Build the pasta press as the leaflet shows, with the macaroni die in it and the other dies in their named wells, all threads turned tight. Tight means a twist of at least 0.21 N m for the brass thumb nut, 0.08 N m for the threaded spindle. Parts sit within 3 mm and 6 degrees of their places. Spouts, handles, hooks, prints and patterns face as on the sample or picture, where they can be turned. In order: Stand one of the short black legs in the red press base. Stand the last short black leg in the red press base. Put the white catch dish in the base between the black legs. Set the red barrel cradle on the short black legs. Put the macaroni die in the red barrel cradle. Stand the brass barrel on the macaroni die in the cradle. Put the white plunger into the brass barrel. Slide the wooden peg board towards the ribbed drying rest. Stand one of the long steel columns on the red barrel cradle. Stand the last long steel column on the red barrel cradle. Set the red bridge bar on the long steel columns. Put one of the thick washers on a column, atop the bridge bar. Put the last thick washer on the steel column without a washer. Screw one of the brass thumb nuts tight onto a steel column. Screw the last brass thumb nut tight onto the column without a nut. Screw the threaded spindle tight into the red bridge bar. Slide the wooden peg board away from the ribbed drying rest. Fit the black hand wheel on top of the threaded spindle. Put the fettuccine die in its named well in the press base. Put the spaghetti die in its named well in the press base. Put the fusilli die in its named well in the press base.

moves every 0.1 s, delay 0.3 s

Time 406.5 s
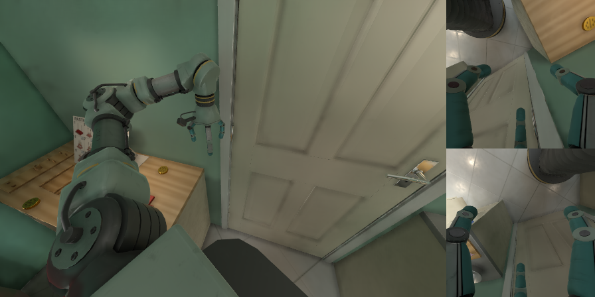C540 R618597244500600500459500591142t500418647i571541647m429541647e634556178 L487580359500600499406500534105t500560647i552470646m448470646e421540346 E544539

L489508504500496500500t500493500i493504501m507504501
L478518510500492500500t500488500i489507501m512506501
L464531518500486500500i489506500
L453540524500482500500t500493500i496502500m504502500
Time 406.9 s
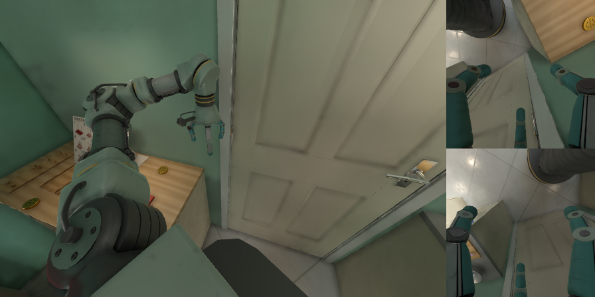C540 R618597244500600500459500591142t500418647i571541647m429541647e634556178 L487580359500600499406500533105t500560647i552470646m448470646e421540346 E544539

L445546528501479500500t500506500
L441549530501478500500t500497499i487507498m513508497
L440550530501478500500t500497500i498501500m502501500
L440550530501478500500t500486498i485509497m514508497
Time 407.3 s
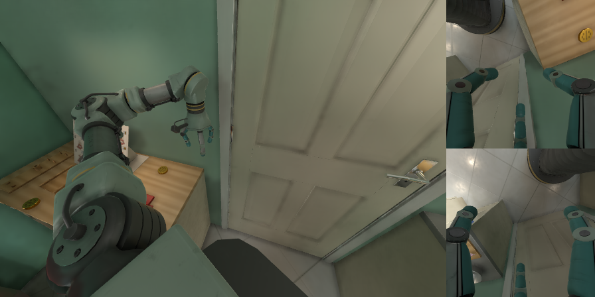C540 R618597244500600500459500591142t500418647i571541647m429541647e633556178 L476590365500600499402500519082t500549647i542475647m458475647e413545342 E544539

L441550529501478500500t500499500i505498501m495497501
L441549529501478500500
L441549530501478500500
L441549530501478501500t500502500
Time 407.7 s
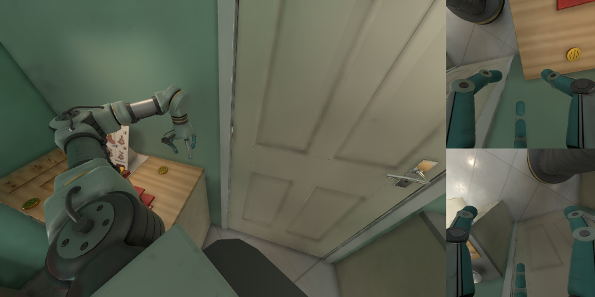C540 R618597244500600500459500591142t500418647i571541647m429541647e634556178 L458607375500600499400500495065t500543646i534480646m466480646e403551333 E544539

L441550530501478501500
L440550529501478501500
L440550530501478500500
L441549529501477500500
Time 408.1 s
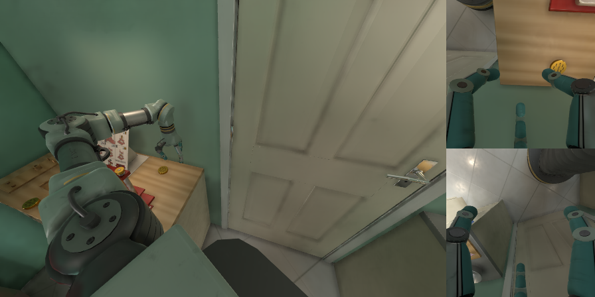C540 R618597244500600500459500591142t500418647i571541647m429541647e634556178 L439623385500600499404500471077t500547647i540477647m460477647e398553329 E544539

L445549528501478500500
L450548525501480501500
L464545518502486501500e534516527
L478538511
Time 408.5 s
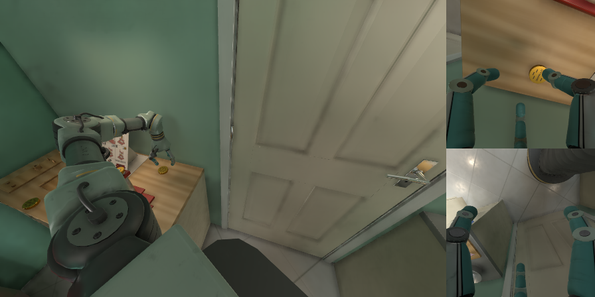C540 R618597244500600500459500591142t500418647i571541647m429541647e634556178 L421640395501600499414500448078t500547646i541477647m460476647e401554332 E544539

L490525505
hold
hold
hold
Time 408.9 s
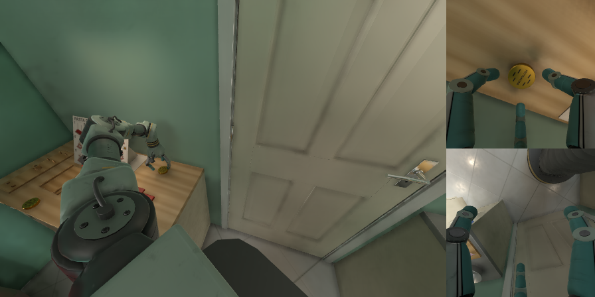C540 R618597244500600500459500591142t500418647i571541647m429541647e634556178 L410654401500600499423500436078t500547646i541477647m460476647e411559339 E544539

hold
hold
hold
hold
L501497499
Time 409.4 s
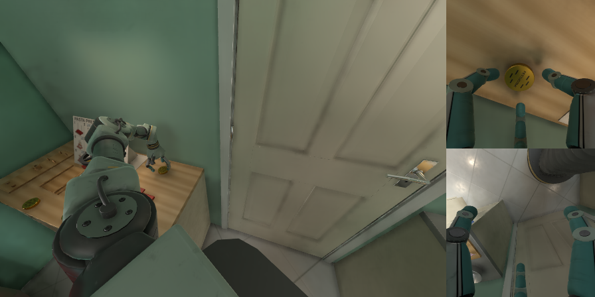C540 R618597244500600500459500591142t500418647i571541647m429541647e634556178 L409657401500600500423500436078t500547646i541477647m460476647e413560341 E544539

L502497499
hold
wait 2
L501506498t500496500i497501500m503502500
L501514497500501500500t500495500i494503499m506503499
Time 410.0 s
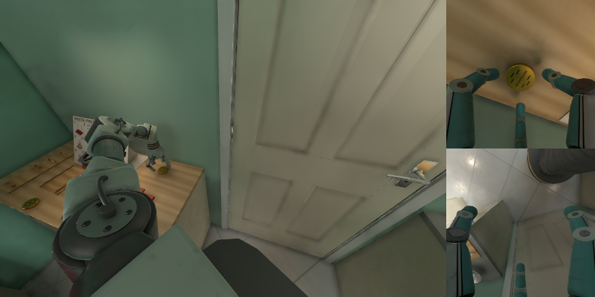C540 R618597244500600500459500591142t500418647i571541647m429541647e634556178 L409657401500600500423500436078t500547646i541477647m460476647e413560341 E544539

L501519497t500497500i497501500m503502500
L500519498t500495499i493504499m507504499
L500513499500500500500t500501500i501499500m499500500
Lt500501500
hold
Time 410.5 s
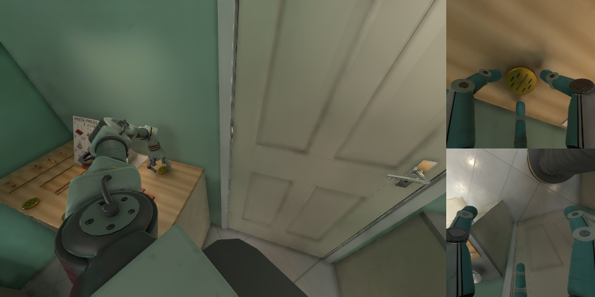C540 R618597244500600500459500591142t500418647i571541647m429541647e634556178 L410660401500600500423500437069t500543646i537479646m463479646e415562342 E544539

hold
hold
hold
Lt500492500i493504500m507504500
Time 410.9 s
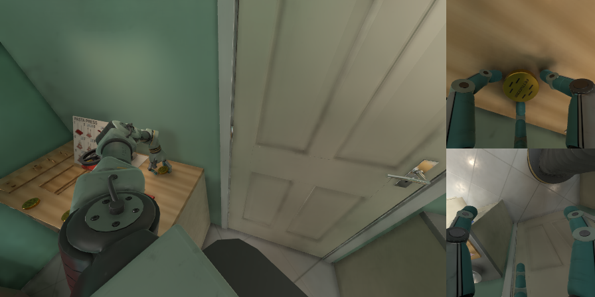C540 R618597244500600500459500591142t500418647i571541647m429541647e634556178 L410664401500600500423500437070t500543646i537479646m463479646e417565343 E544539

Lt500488500i490506500m510505500
Lt500495500i497502500m503502500
Lt500496499i493504499m506504499
Lt500491497i487508496m513508496
Lt500483495i479512492m522513492
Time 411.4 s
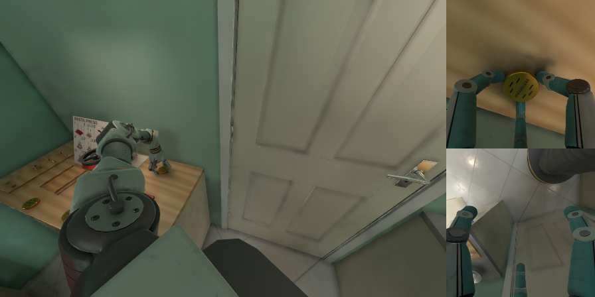C540 R618597244500600500459500591142t500418647i571541647m429541647e634556178 L410664401500600500423500437056t500536647i531482646m469482646e417565343 E544539

L500490498i480512492
L500474498t500484495
L500453498500498500500
L500432498500495500500m519512492
L500418498500491500500
L500410499500489500500
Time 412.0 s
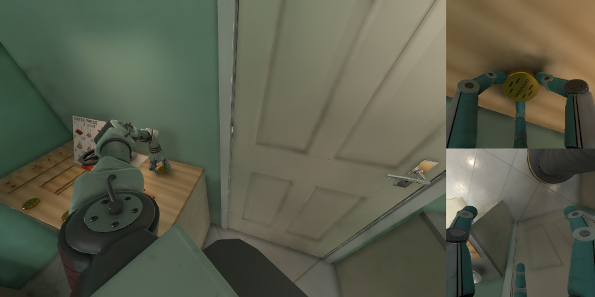C540 R618597244500600500459500591142t500418647i571541647m429541647e634556178 L410662401500600500423500437053t500535646i530483646m471483646e416563342 E544539

L500408499500488500500
L499408499500487501500
L499408499500487501500
L499409499500487501500
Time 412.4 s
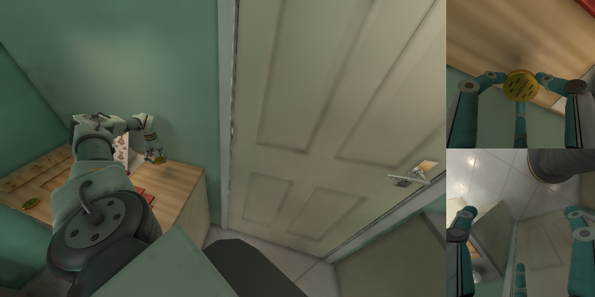C540 R618597244500600500459500591142t500418647i571541647m429541647e634556178 L410639401501600499427500431053t500535646i530483646m471483646e405555335 E544539

L500416499500488500500
L500430498500490500500
L501450498500493500500
L501471499
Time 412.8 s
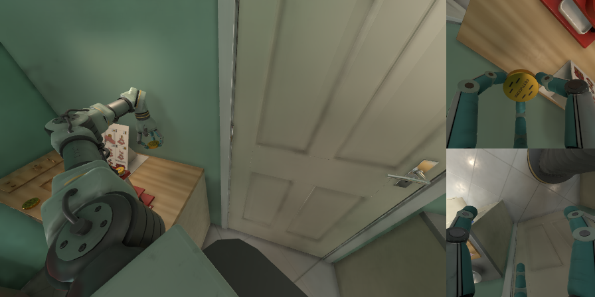C540 R618597244500600500459500591142t500418647i571541647m429541647e634556178 L410611401500600500437500422053t500535646i530483646m471483646e401552331 E544539

hold
L501494499
hold
hold
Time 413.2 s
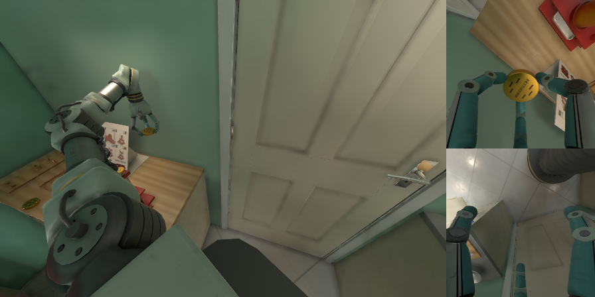C540 R618597244500600500459500591142t500418647i571541647m429541647e634556178 L410593401500600500445500417053t500535646i530483646m471483646e402550333 E544539

hold
B497502503
B489507514
B477514529
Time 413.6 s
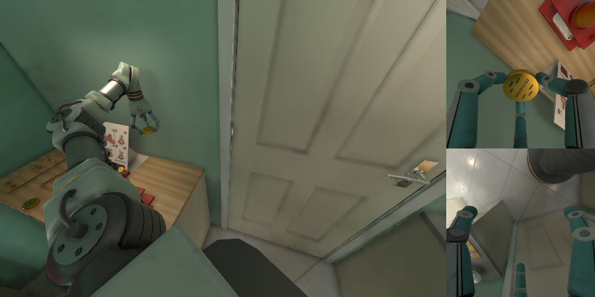C540 R618597244500600500459500591142t500418647i571541647m429541647e634556178 L410592401500600500445500416053t500535646i530483646m471483646e403550333 E544539

B465521543
Lm519513492 B456527553
B450530561
B447531564
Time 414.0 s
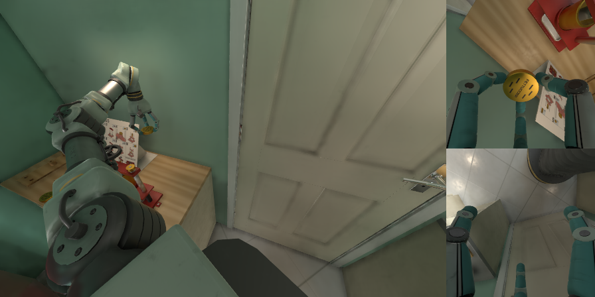C540 R617598243499600500459500591142t500418647i571541647m429541647e632556175 L408592401499600500445499416053t500535646i530483646m471483646e403549334 E544539

L503497499 B448530564
B453527559
B460523550
B470518538
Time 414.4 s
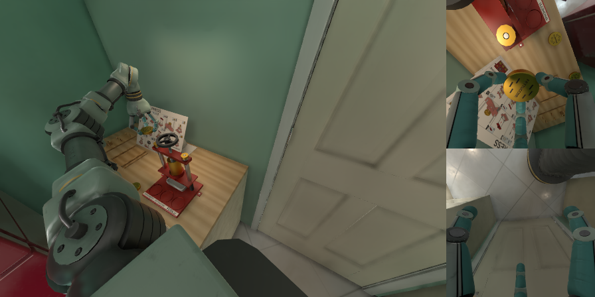C540 R618596243501600499459501591142t500418647i571541647m429541647e637556174 L410593401500600500445500416053t500535646i530483646m470483646e409550335 E544539

B481512524
B493505510
hold
hold
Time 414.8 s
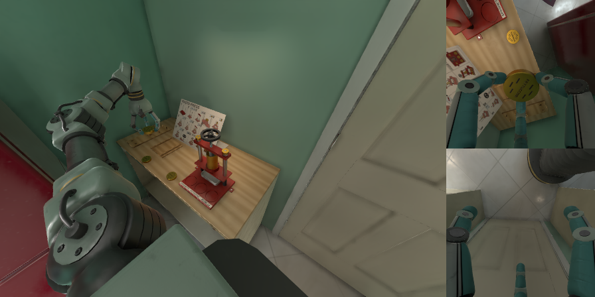C540 R620596244500600500459500591142t500418647i571541647m429541647e637557177 L411592401500600500445500416053t500535646i529483646m470483646e407550335 E544539

hold
hold
hold
hold
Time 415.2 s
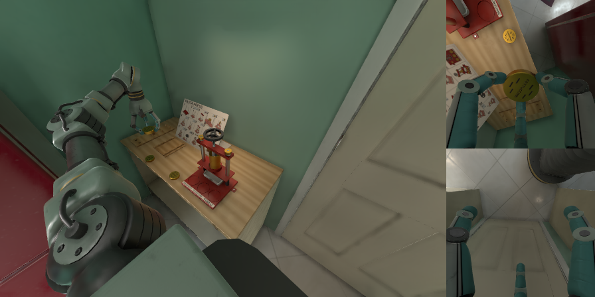C540 R619598244500600499459500591142t500418647i571541647m429541647e633557177 L410592401499600500445499417053t500535646i529483646m470483646e402549333 E544539

hold
hold
hold
hold
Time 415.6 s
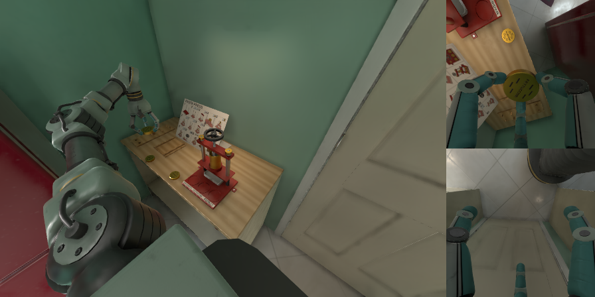C540 R618596244500600500459500591142t500418647i571541647m429541647e635556178 L410593401500600500445500416053t500535646i529483646m470483646e403550333 E544539

hold
hold
L501499497500502500500
L511507493500511500500
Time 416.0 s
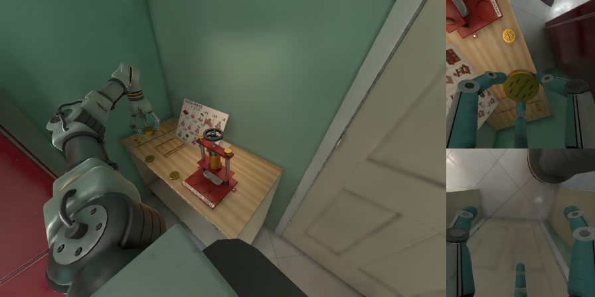C540 R618597244500600500459500591142t500418647i571541647m429541647e634556178 L410592401500600500445500416053t500535646i529483646m470483646e402550333 E544539

L524518487501523500500
L539532478501537499500
L551542471502549499500
L558549467502556499500
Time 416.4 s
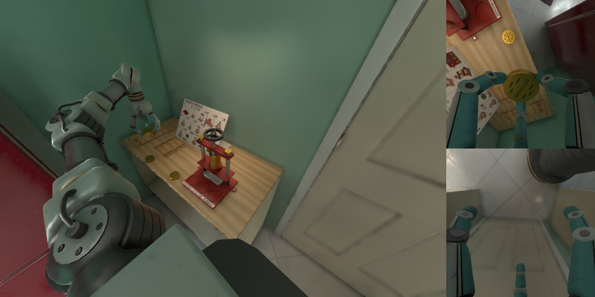C540 R618597244500600500459500591142t500418647i571541647m429541647e634556178 L411594400500600500440500420053t500535646i529483646m470483646e402550333 E544539

L562553465502560499500
L563554464501561499500
L563554464501561499500
L563554464502561499500
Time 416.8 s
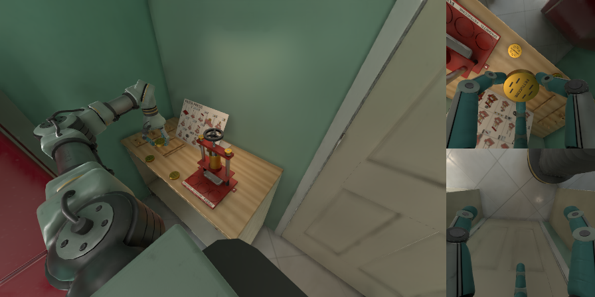C540 R618597244500600500459500591142t500418647i571541647m429541647e634556178 L427608393500600502408501460053t500535646i529483646m470483646e398552328 E544539

L563554464502561499500
L563554464503561500500
L563553465503561500500
L560551466503561500500e536506531
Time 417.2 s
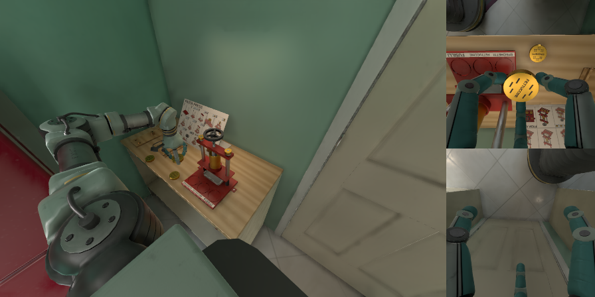C540 R618597244500600500459500591142t500418647i571541647m429541647e634556178 L446626382501600503403500526053t500535646i529483646m470483646e398553329 E544539

L554548469503557500500e540508531
L540544476503542500500i482512493m519514492e536507526
L525539484
L512527492
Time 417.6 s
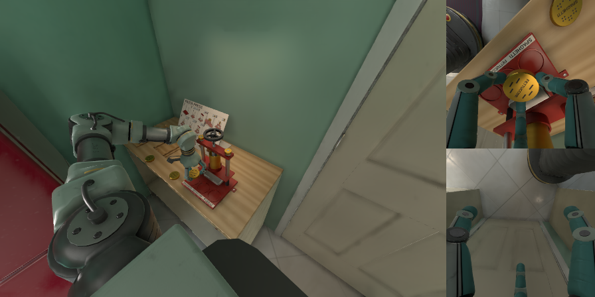C540 R618597244500600500459500591142t500418647i571541647m429541647e634557178 L466643372503600504440498580053t500535646i529483646m470483646e407555337 E544539

L504514496
hold
L500499498500500500500
hold
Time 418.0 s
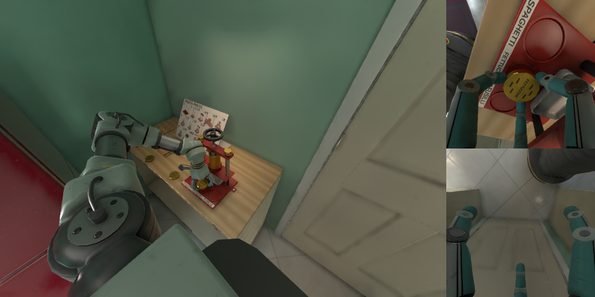C540 R618597244500600500459500591142t500418647i571541647m429541647e633556178 L474655367504600505465496594053t500535646i530483646m470484646e416557343 E544539

hold
L500499499
L499501499500500501500
L499503499
L499504499
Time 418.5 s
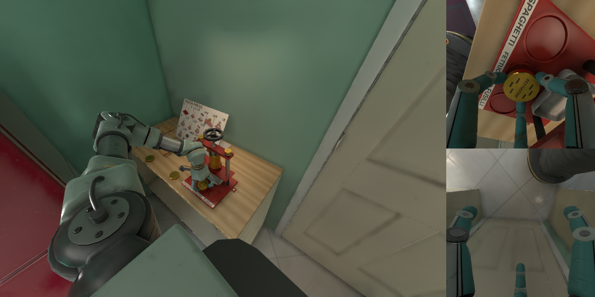C540 R618597244500600500459500591142t500418647i571541647m429541647e634556178 L474656367505600505465497594053t500535646i530483646m470484646e417557344 E544539

L499504499
L500503499
L500503499
L500503498
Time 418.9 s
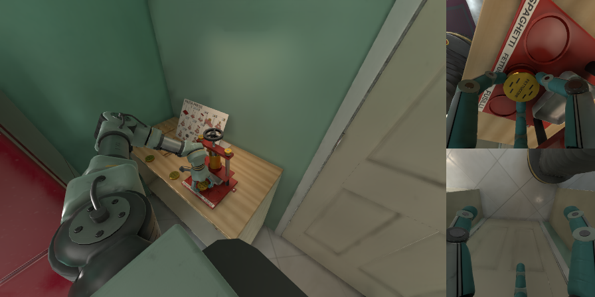C540 R618597244500600500459500591142t500418647i571541647m429541647e634556178 L474658367504600505465496594053t500535646i530483646m470484646e418558344 E544539

L500498499
hold
hold
hold
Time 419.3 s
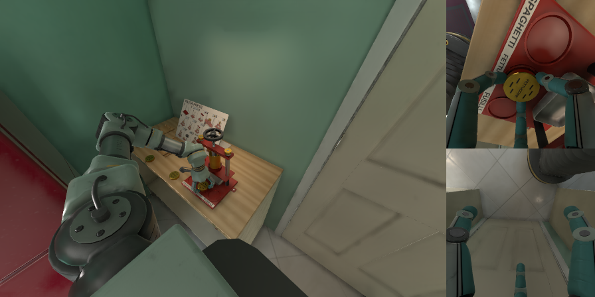C540 R618597244500600500459500591142t500418647i571541647m429541647e634556178 L474659368504600505465496594053t500536646i529484646m470484646e419558345 E544539

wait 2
Lt500484495i483511493m518512492
L499498498t500492498i492505497m509506497
Lt500501500i500500501m500500501
Lt500502500i501499500m499499500
Lt500502500i503499500m498499500
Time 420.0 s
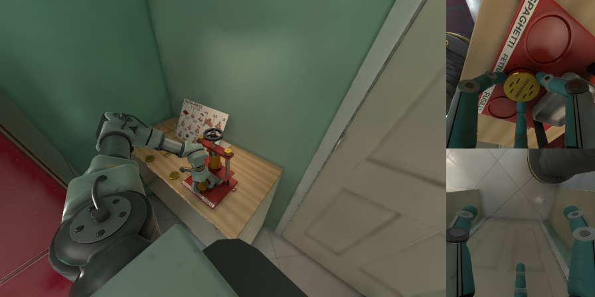C540 R618597244500600500459500591142t500418647i571541647m429541647e634556178 L474659368504600505465496594053t500536646i529484646m470484646e419558345 E544539

Lt500503500i504498500m497498499
L500499499t500508500i508495500m492495500
Lt500508500i508494500m492494500
hold
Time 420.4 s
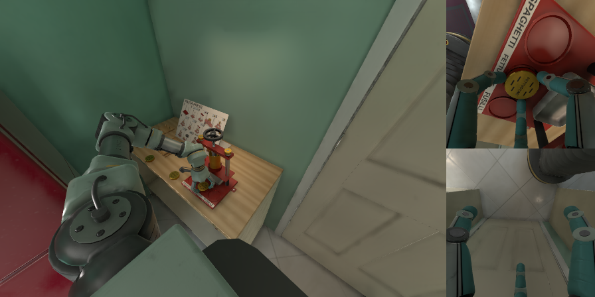C540 R618597244500600500459500591142t500418647i571541647m429541647e634556178 L474659367504600505465496594058t500538646i531483646m468483646e418558345 E544539

Li504497500
hold
L499490499
L498476498
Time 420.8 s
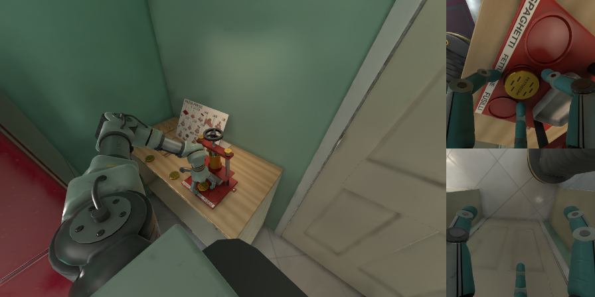C540 R618597244500600500459500591142t500418647i571541647m429541647e634556178 L474659367504600505465496594075t500546646i539477646m460478646e418558345 E544539

L486467505500501500500
L467467514499501501500
L448476525498502501500
L435487532498502502500
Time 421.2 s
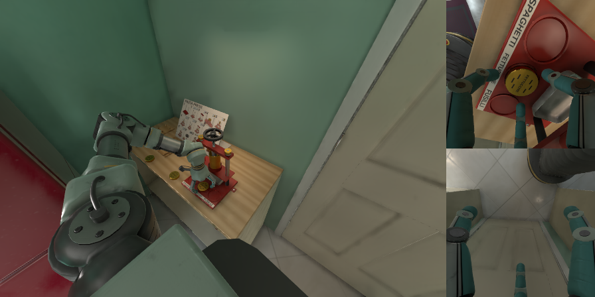C540 R618597244500600500459500591142t500418647i571541647m429541647e634556178 L474655367504600505465496594077t500546646i540477646m460477646e417558344 E544539

L429495536498503502500
L427499538498503502500
L428502537498503502500
L431504535498503502500
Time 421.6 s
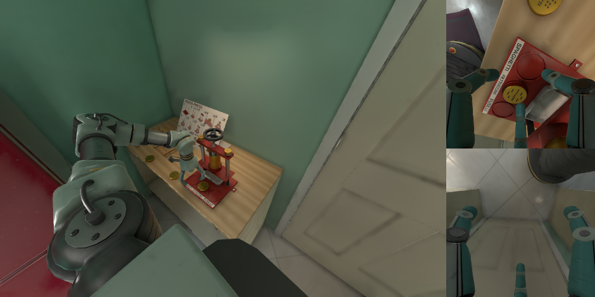C540 R618597244500600500459500591142t500418647i571541647m429541647e634556178 L458648375503600503467498594077t500546646i540477646m460477646e408555338 E544539

L445512527
L465521517
L483522508
hold
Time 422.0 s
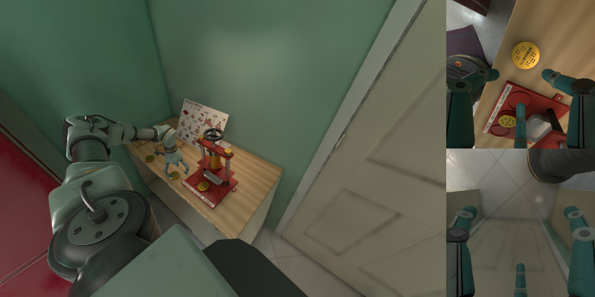C540 R618597244500600500459500591142t500418647i571541647m429541647e634556178 L436650387501600500470500595077t500546646i540477646m460477646e404555334 E544539

hold
hold
hold
hold
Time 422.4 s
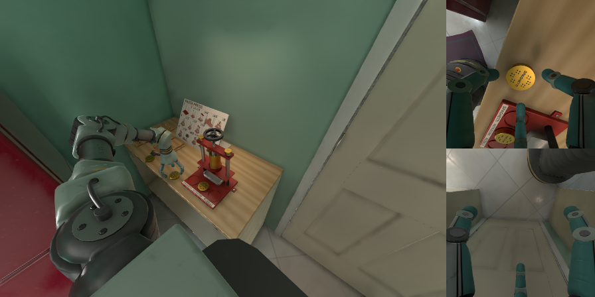C540 R618597244500600500459500591142t500418647i571541647m429541647e634556178 L430656390500600500471500596077t500546646i540477646m460477646e407557336 E544539

L500500499t500499500i499501500m501500500
L501507499t500498500i497502500m503502500
L501515498t500492499i490506499m511506499
L501519498500499500500t500497500i497502500m503502500
L500519498t500490499i489507498m511506498
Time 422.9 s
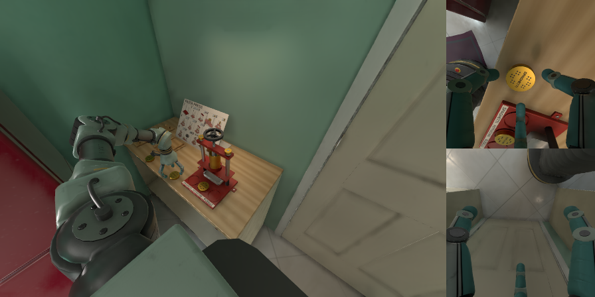C540 R618597244500600500459500591142t500418647i571541647m429541647e634556178 L429656390500600500471500596077t500546646i540477646m460477646e407557337 E544539

L500513499t500502501i503498501m496498501
L500506499500500500500i504498501
Li507496501
Li503498500m497498500
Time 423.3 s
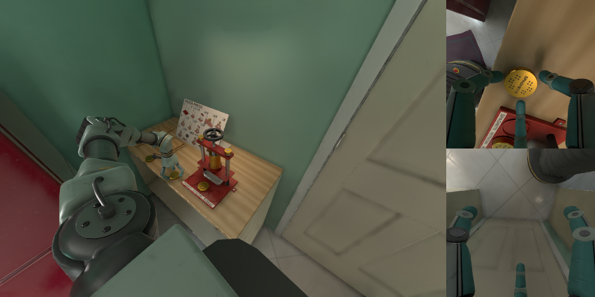C540 R618597244500600500459500591142t500418647i571541647m429541647e634556178 L430662390500600500470500596063t500541646i534481646m466481646e410559339 E544539

Lt500501500m497498500
hold
hold
hold
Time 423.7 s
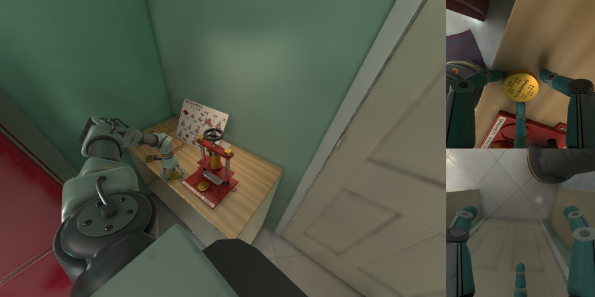C540 R618597244500600500459500591142t500418647i571541647m429541647e634556178 L430664390500600500470500595069t500543647i538478646m464479646e411559339 E544539

Lt500491500i493504500m507504500
Lt500488500i490506500m510506500
Lt500495500i496502500m504502500
Lt500495498i493504498m507504498
Lt500489496i486508495m514508495
Lt500482494i479513492m521512492
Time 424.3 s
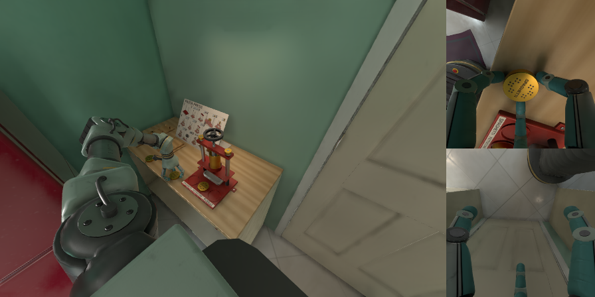C540 R618597244500600500459500591142t500418647i571541647m429541647e634556178 L430664390500600500470500596057t500536647i532482646m468482646e411559339 E544539

L501490498t500484495
L503474497
L518465493500499500500
L540465485500498500500
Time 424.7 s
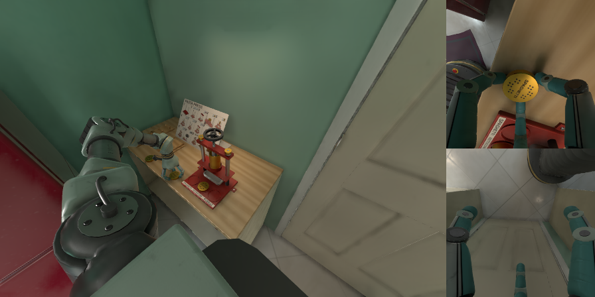C540 R618597244500600500459500591142t500418647i571541647m429541647e634556178 L430664390500600500470500596053t500534646i530483646m470483646e411559339 E544539

L563471478500497500500
L576479473500496500500
L571491476500496500500
L552507481e524504517
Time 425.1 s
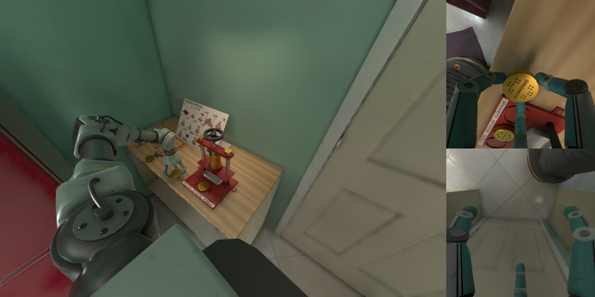C540 R618597244500600500459500591142t500418647i571541647m429541647e634556178 L437655388500600500469500595053t500534646i530483646m470483646e408557337 E544539

L530514488e520503514
L514512493
hold
hold
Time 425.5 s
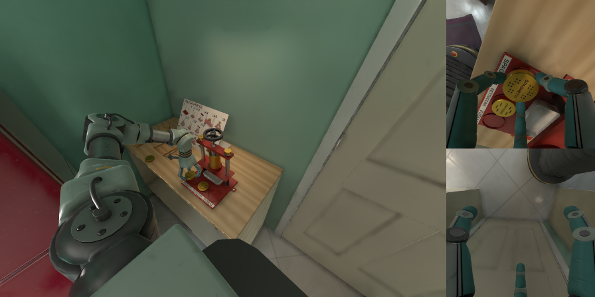C540 R618597244500600500459500591142t500418647i571541647m429541647e633556178 L457654381500600500466500594053t500534646i530483646m470483646e412557340 E544539

hold
hold
hold
hold
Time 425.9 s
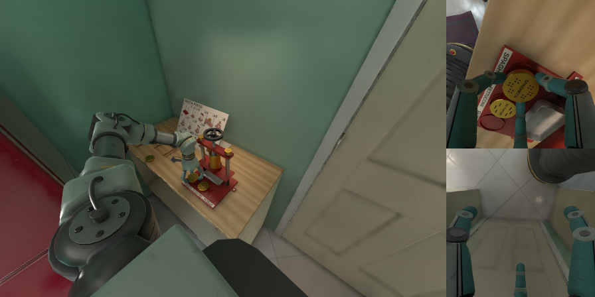C540 R618596244500600500459500591142t500418647i571541647m429541647e634556178 L460656380500600499465501594053t500534646i530483646m470483646e415557342 E544539

L499498499
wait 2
L499499499501499500500m518512493
L499501499
L499502499501498501500
L499503499
L499503499
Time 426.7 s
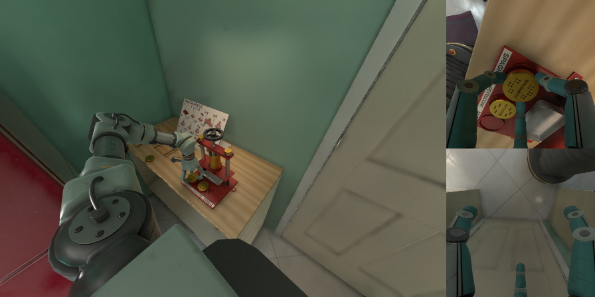C540 R618596244500600500459500591142t500418647i571541647m429541647e634556178 L459657380500600500465500594053t500534646i530483646m470483646e415557342 E544539

L500503498
L500503498
L500503498
L500502499
